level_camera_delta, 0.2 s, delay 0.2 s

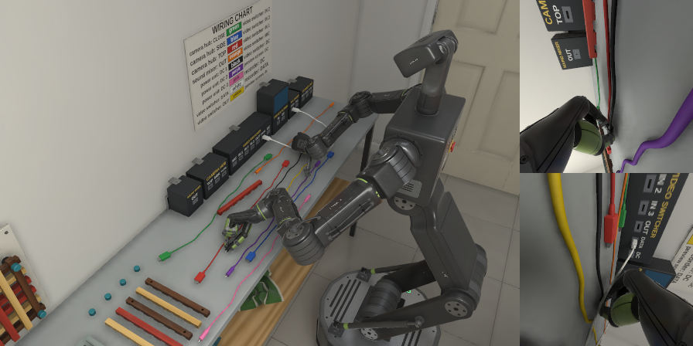R 186 1059 1514, 41 55 73, -88 1 48, 0, tips 15 38 124, 16 59 126, 6 44 69, -9 40 60, -21 40 54. L -109 1059 962, -40 56 -72, 88 1 -48, 0, tips 15 -36 124, 16 -57 126, 6 -44 69, -10 -41 61, -21 -40 55. Base. Camera 1911, -1 62 78, 100 1 0

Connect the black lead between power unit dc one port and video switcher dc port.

R508464513500500500501t502511496i502487495m500500496r500501498l500500497 L518463529500500500501t502489497i502514496m500500496r500499496l500499497 B500500500
